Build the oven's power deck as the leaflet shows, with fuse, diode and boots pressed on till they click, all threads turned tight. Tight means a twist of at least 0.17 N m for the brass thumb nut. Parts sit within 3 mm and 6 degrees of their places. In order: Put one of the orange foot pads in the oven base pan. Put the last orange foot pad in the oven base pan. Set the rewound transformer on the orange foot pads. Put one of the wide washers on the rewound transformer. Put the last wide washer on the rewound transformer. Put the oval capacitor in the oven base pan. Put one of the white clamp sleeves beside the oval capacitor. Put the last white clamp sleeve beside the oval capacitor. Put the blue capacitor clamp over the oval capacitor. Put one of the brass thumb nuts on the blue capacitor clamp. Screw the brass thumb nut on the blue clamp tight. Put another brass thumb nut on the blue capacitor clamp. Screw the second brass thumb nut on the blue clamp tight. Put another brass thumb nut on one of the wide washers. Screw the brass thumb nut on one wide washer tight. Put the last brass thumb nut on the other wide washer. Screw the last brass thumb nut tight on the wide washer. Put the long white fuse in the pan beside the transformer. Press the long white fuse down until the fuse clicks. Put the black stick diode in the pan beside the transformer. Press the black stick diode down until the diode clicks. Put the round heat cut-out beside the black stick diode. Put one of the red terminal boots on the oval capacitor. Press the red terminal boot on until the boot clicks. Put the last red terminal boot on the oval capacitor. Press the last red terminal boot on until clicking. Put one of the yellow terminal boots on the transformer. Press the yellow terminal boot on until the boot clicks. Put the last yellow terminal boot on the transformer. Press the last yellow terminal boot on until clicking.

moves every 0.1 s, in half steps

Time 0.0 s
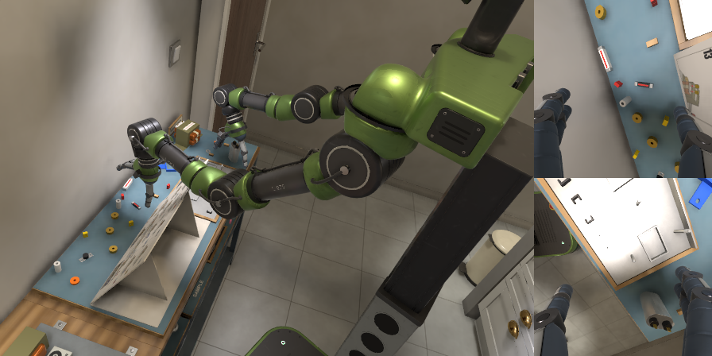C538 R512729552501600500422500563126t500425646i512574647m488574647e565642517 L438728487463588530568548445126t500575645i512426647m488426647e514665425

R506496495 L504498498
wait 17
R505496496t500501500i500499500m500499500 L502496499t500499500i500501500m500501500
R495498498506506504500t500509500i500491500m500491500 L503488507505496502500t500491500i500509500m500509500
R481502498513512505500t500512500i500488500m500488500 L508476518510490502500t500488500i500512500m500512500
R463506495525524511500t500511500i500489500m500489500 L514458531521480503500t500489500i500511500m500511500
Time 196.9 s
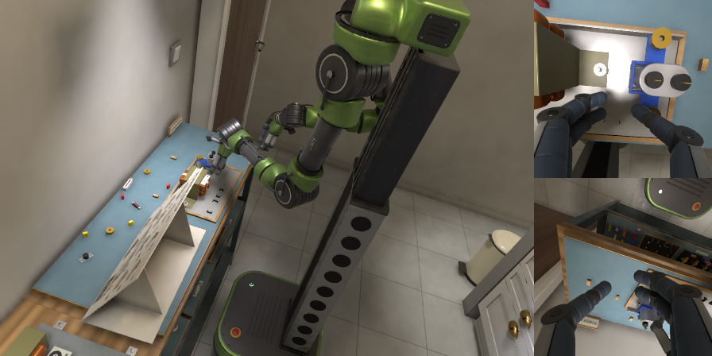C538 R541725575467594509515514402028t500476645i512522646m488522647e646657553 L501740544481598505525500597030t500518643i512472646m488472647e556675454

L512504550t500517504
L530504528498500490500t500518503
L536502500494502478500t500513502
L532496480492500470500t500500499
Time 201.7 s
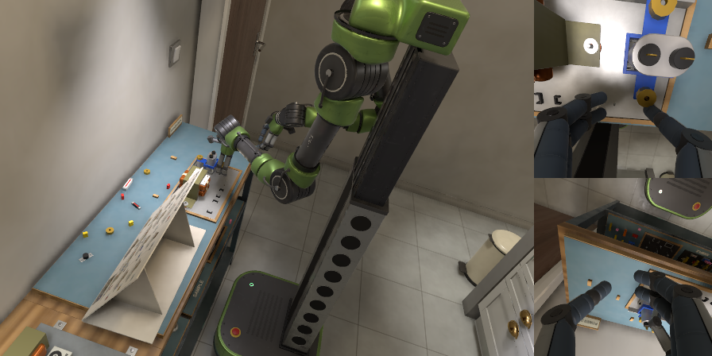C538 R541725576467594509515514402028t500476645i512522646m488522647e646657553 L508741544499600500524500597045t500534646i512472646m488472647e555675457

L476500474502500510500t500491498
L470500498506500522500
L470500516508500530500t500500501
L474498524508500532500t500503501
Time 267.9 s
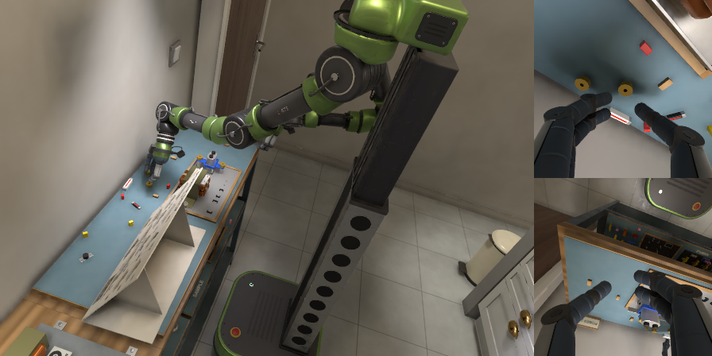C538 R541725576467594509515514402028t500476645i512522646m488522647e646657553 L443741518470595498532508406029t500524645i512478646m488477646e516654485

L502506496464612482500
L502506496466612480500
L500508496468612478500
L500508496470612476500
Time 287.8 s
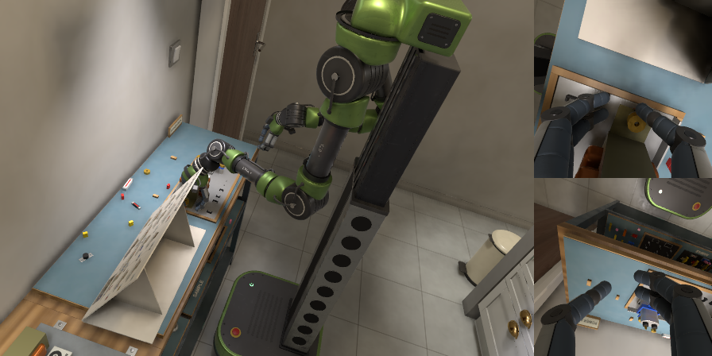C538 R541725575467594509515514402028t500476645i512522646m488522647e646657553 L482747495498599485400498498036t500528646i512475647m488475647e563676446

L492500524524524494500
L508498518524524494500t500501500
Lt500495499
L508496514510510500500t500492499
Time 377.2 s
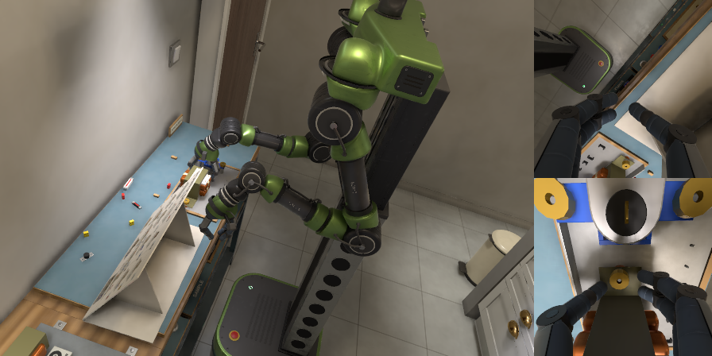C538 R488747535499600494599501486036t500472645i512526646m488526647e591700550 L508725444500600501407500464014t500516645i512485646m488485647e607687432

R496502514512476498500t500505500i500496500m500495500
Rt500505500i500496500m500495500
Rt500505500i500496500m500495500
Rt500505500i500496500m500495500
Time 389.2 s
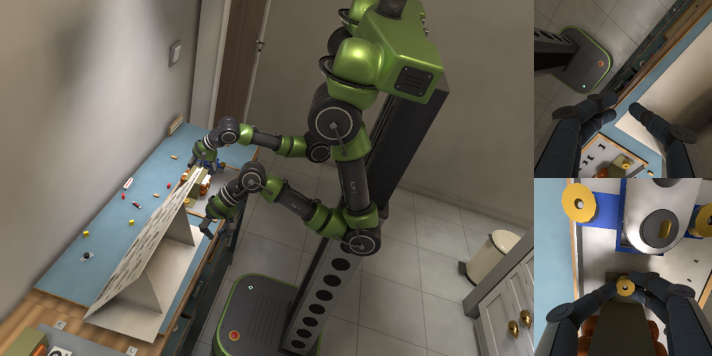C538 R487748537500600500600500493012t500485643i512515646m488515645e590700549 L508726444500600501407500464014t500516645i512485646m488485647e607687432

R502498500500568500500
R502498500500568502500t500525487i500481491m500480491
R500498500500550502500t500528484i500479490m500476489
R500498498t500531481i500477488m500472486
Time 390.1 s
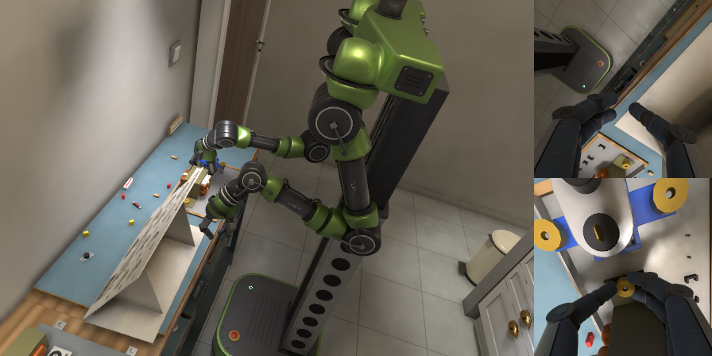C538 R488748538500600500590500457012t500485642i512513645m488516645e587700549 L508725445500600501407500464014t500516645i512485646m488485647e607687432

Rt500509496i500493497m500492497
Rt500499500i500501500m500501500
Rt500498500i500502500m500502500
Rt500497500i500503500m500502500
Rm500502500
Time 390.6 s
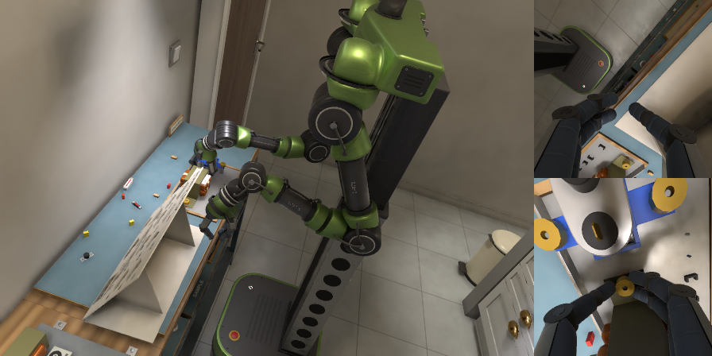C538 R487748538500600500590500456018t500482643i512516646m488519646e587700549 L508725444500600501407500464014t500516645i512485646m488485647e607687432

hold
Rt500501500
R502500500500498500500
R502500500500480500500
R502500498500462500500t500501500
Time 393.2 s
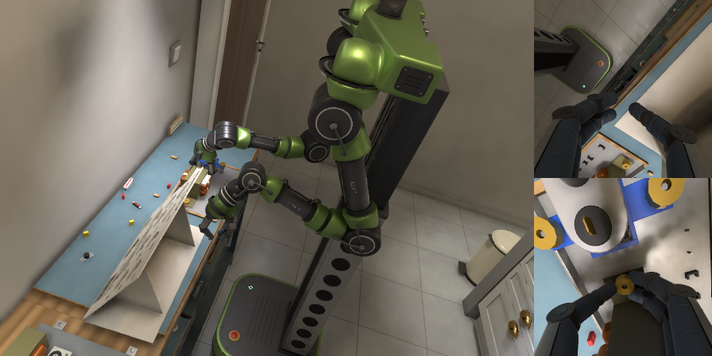C538 R487748537499600500588500453011t500485643i512515645m488512645e587700549 L508726444500600501407500464014t500516645i512485646m488485647e607687432

Rt500531480i500471485m500473485
Rt500531481
hold
Rt500524487i500478490m500479490
Rt500509496i500492497m500493497
Rt500499500i500501500m500501500
Rt500498500i500502500m500502500
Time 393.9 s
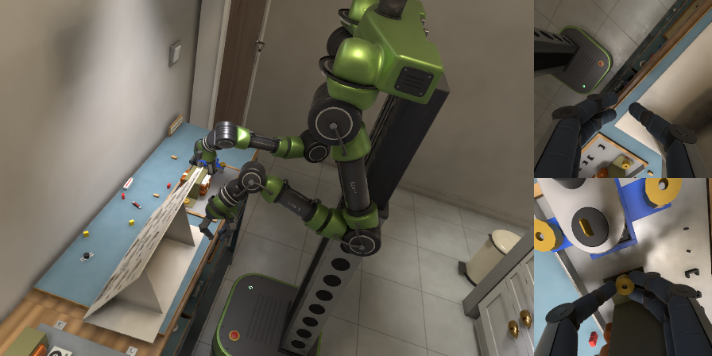C538 R487748537499600500588500452013t500484643i512516645m488513646e587700549 L508726444500600501407500464014t500516645i512485646m488485647e607687432

Rt500497500i500503500m500502500
Rm500502500
Rt500498500i500502500
Rt500499500
R502500500500496500500t500502500i500500499m500500499
R502500500500476500500i500499500
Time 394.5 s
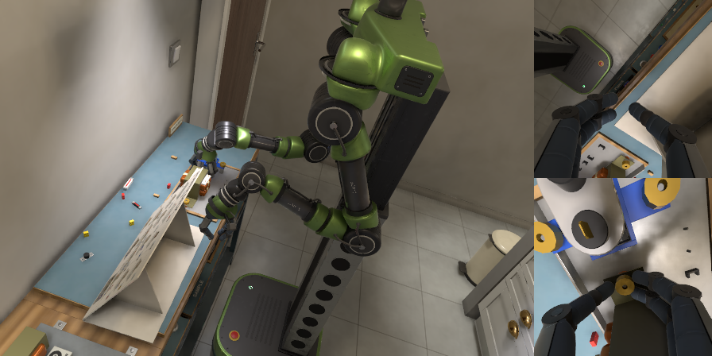C538 R487748537499600500587501452020t500481643i512520645m488516646e587700549 L508726444500600501407500464014t500516645i512485646m488485647e607687432

R502498500500454500500m500499499
R500498500500442500500
R502498500502444500500t500495502i500499501m500503501
R502498500500460500500i500497501
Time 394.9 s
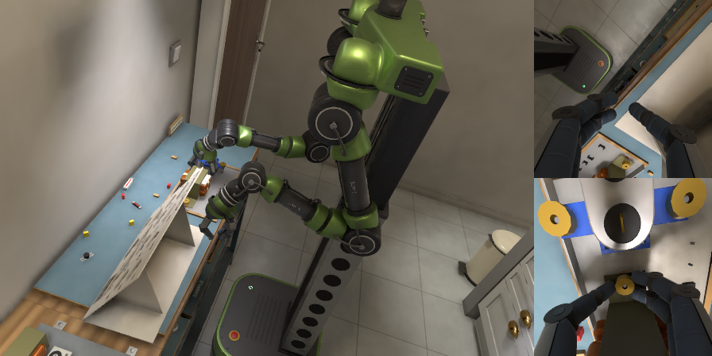C538 R487748537500600500597500475019t500482643i512519646m488517645e589700549 L508726444500600501407500464014t500516645i512485646m488485647e607687432

Rt500495502
Ri500496500m500502501
R500500500i500499500
Rt500515495i500488496m500489497
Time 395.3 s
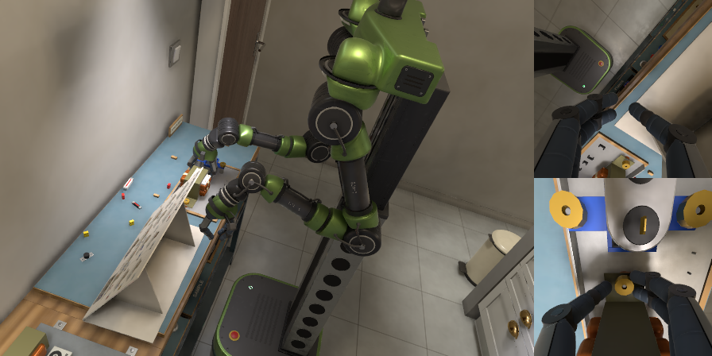C538 R487748537500600500599500484024t500477645i512517647m488520646e589700549 L508725444500600501407500464014t500516645i512485646m488485647e607687432

Rt500529486i500477490m500477491
Rt500536478i500470484m500471485
Rt500529482i500472485m500477488
Rt500525487i500476489m500479491
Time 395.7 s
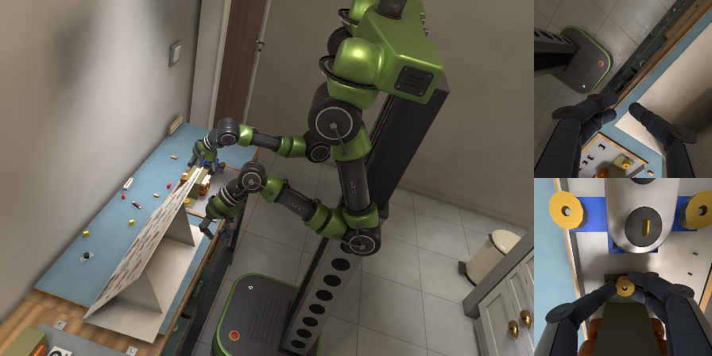C538 R487748537500600500599500484012t500485642i512514645m488514645e589700549 L508726445500600501407500464014t500516645i512485646m488485647e607687432

R500496498500504502500t500521490i500479491m500481492
R500496498500524502500t500523489i500477490m500480492
R500498500500544502500t500527485i500474487m500477489
R500498500500556500500t500530482i500471485m500474487
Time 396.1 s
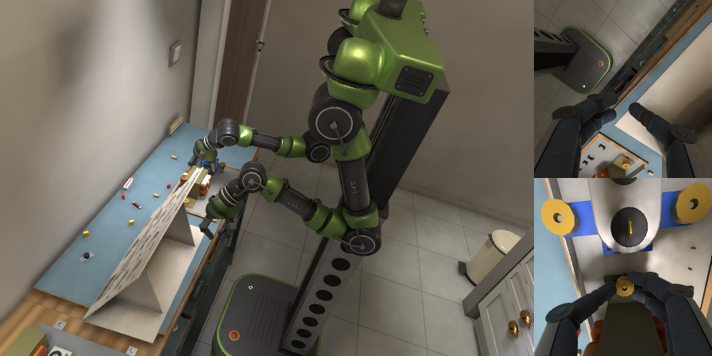C538 R488748537500600499596500472012t500485643i512514646m488514645e589700549 L508725445500600501407500464014t500516645i512485646m488485647e607687432

R500498500500556500500t500532481m500472486
R500498500502542502500
R500498500502526502500i500470484m500474487
hold
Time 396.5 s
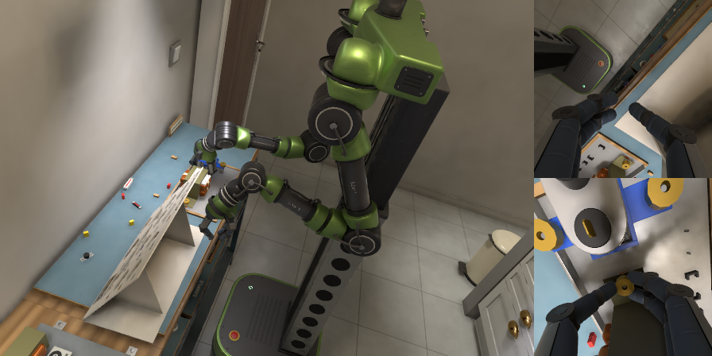C538 R487748537500600500588500453011t500485642i512514646m488513645e587700549 L508726444500600501407500464014t500516645i512485646m488485647e607687432

hold
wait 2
Rt500525487i500477489m500481491
Rt500509496i500492497m500493497
Rt500499500i500501500m500501500
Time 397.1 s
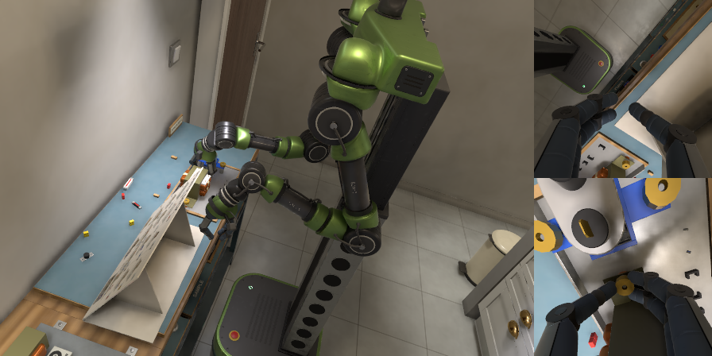C538 R487748537500600500588500452012t500485643i512515646m488513645e586700549 L508725444500600501407500464014t500516645i512485646m488485647e607687432

Rt500498500i500502500m500502500
Rt500497500i500502500m500502500
Rt500497500i500502500m500502500
hold
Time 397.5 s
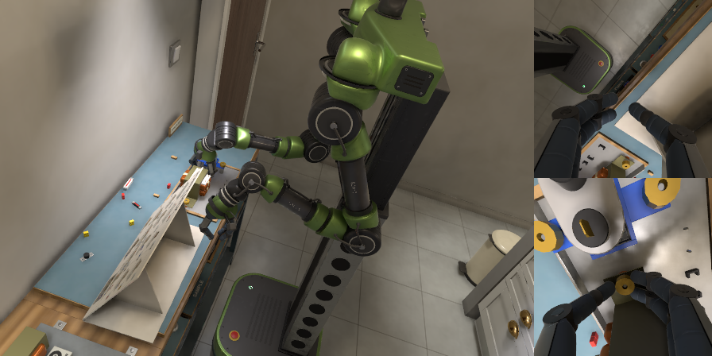C538 R487748537499600500587501452018t500482643i512518646m488516645e586700549 L508725444500600501407500464014t500516645i512485646m488485647e607687432

Rt500501500
R502498502500498500500t500502500
R502498500500484500500
R502498500500468500500i500499499
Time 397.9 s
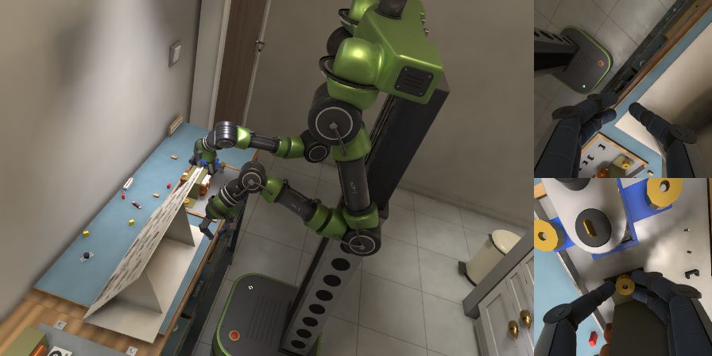C538 R487748537499600500589501455019t500482643i512519646m488517645e587700549 L508726444500600501407500464014t500516645i512485646m488485647e607687432

R502500500500450500500
R502500500500440500500m500499500
R502500498500438500500
R502500498500444500500t500495503i500498501m500498501
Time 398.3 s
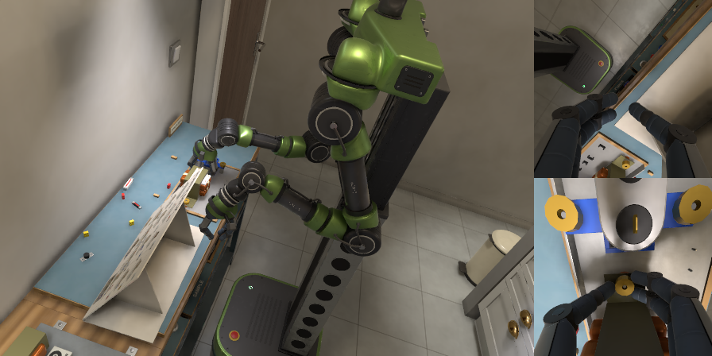C538 R487748537500600500599500483018t500482643i512518646m488517645e589700549 L508725444500600501407500464014t500516645i512485646m488485647e607687432

R500498498500460500500i500497501m500498501
Rm500497501
Ri500501500m500496500
Rt500507498i500494498m500495498
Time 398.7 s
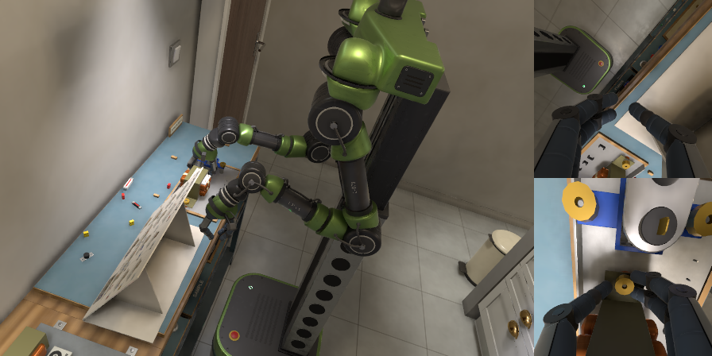C538 R487748537500600500600500496022t500478646i512518647m488515647e590700549 L508725444500600501407500464014t500516645i512485646m488485647e607687432

Rt500523490i500482493m500484493
Rt500535480i500472486m500474486
Rt500533478i500470484m500471484
Rt500532480i500469484
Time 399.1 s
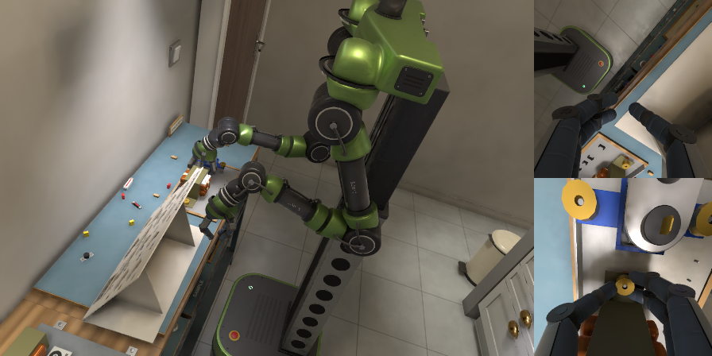C538 R487748537500600500600500496011t500485642i512516646m488512645e590700549 L508726444500600501407500464014t500516645i512485646m488485647e607687432

hold
R502498502500504502500
R502498502500528502500
R502498502500554502500
R502498502500570502500
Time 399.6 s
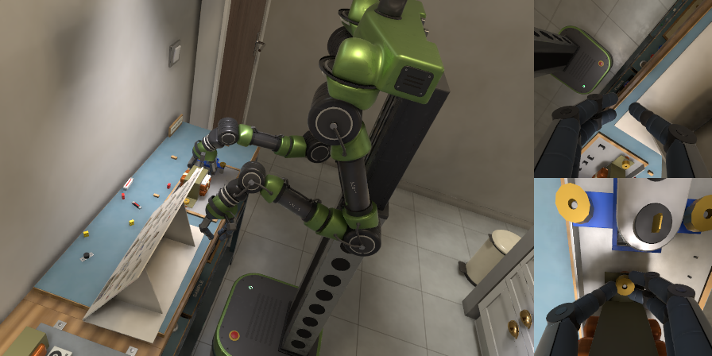C538 R487748537500600500599500487011t500485643i512515646m488512645e589700549 L508725444500600501407500464014t500516645i512485646m488485647e607687432

R502498504500570502500
R502498502500550502500
R500498500500530502500
Rt500531481i500472485m500469483
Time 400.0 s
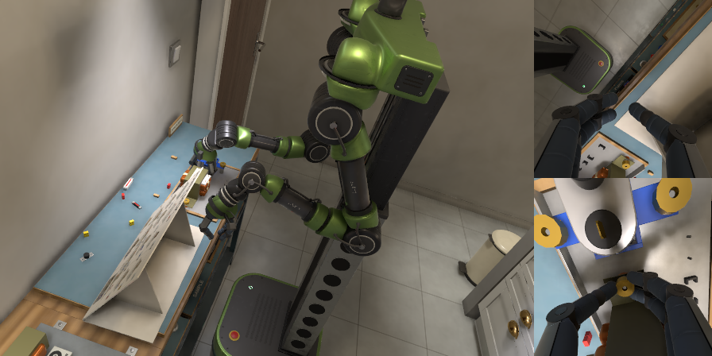C538 R488748538500600500591500458011t500485643i512513645m488514646e587700549 L508725445500600501407500464014t500516645i512485646m488485647e607687432

R500498498
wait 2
Rt500524487i500479490m500475488
Rt500509496i500492497m500491497
Rt500499500i500501500m500501500
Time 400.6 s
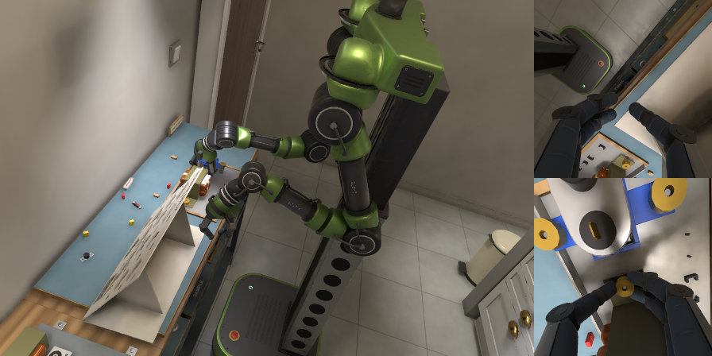C538 R488748537500600500590500456012t500484643i512514646m488515646e587700549 L508725445500600501407500464014t500516645i512485646m488485647e607687432

Rt500498500i500502500m500502500
Rt500497500i500502500m500503500
Ri500502500m500503500
Rt500498500i500501499
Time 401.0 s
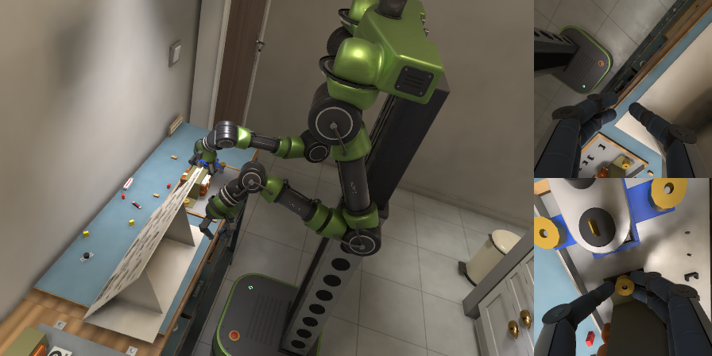C538 R487748537500600500590500456020t500481643i512518646m488519646e587700549 L508726444500600501407500464014t500516645i512485646m488485647e607687432

Rt500501500i500501499m500501500
R502498500500496500500t500502500i500500499
R502498500500472500500
R502498498500446500500i500499500
R502500498500432500500
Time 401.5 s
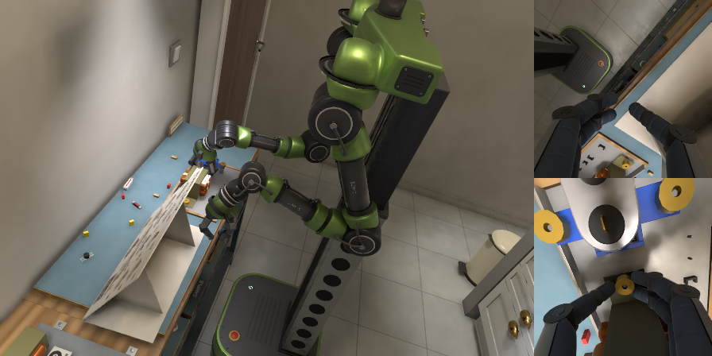C538 R487748537500600500594500466019t500482643i512519645m488519646e588700549 L508726444500600501407500464014t500516645i512485646m488485647e607687432

R502500498500432500500t500495502i500502501m500497500
R502500498500452502500m500496500
hold
R500498500t500498501m500496500
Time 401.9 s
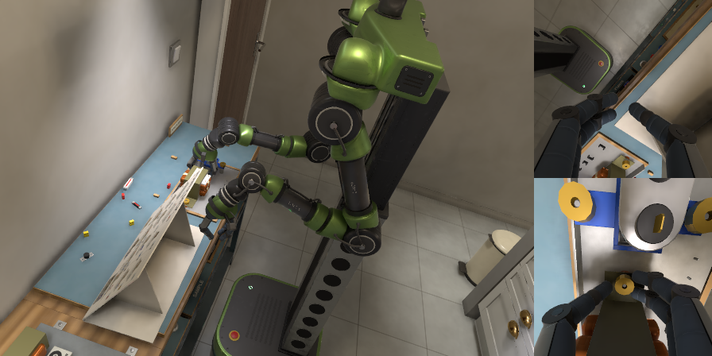C538 R487748537500600500600500495023t500478645i512520646m488516646e590700549 L508725444500600501407500464014t500516645i512485646m488485647e607687432

R500498500498496500500m500496501
Rm500499500
Rt500514495i500489497m500490496
R502500500500500500500t500529486i500478491m500479489
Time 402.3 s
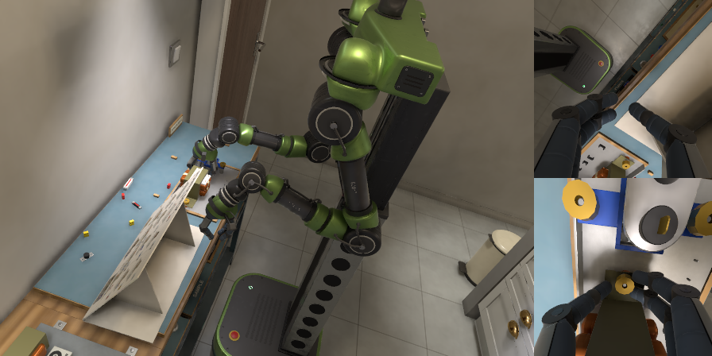C538 R487748537500600500600500496020t500479645i512519646m488514647e590700549 L508726444500600501407500464014t500516645i512485646m488485647e607687432

Rt500536478i500470486m500471484
Rt500530481
Rt500528485i500474488m500476488
Rt500529484i500472487m500475487
R502498502500504500500t500530483i500471486m500474487
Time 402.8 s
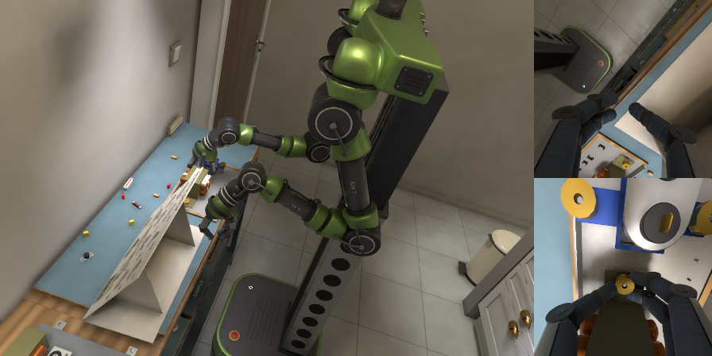C538 R487748536500600500600500497011t500485642i512516645m488510645e590700549 L508726444500600501407500464014t500516645i512485646m488485647e607687432

R500498502500528500500t500530482
R500498504500554500500m500474486
R500498504500570500500
R500498504500568502500
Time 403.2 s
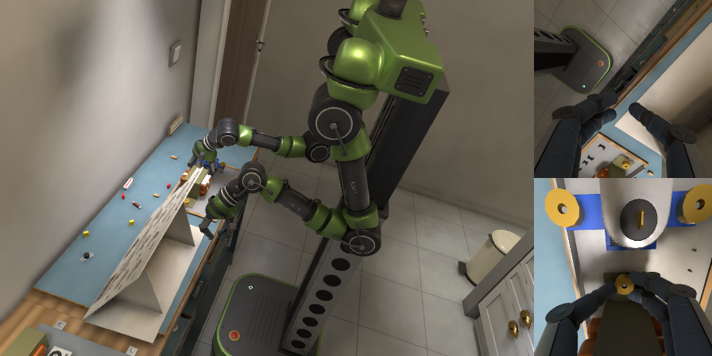C538 R487748537501600500598499482011t500485642i512516645m488511645e588700549 L508726444500600501407500464014t500516645i512485646m488485647e607687432

R500498504502550502500
R502498508502530502500i500469483m500484491
R506498504
Rt500529483i500466483m500493497
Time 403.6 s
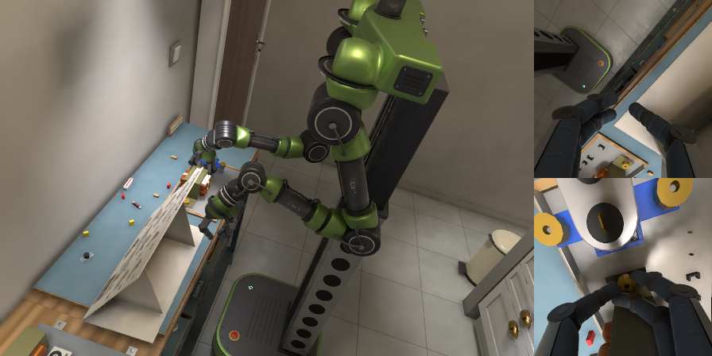C538 R487748537500600500590500457000t500488641i512518646m488492636e587700549 L508726444500600501407500464014t500516645i512485646m488485647e607687432

hold
hold
R504500500t500522489i500473488m500496497
R502500500t500508497i500490497m500499499
